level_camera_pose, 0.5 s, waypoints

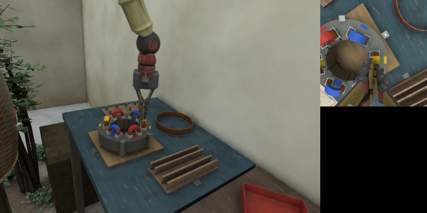R -30 368 700, 0 100 0, 100 0 7, 0. Base. Camera 509, 4 42 91, 99 -10 0
R492592425500600500600500507000 B500500500

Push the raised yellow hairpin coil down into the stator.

R492596425500600500600500507000
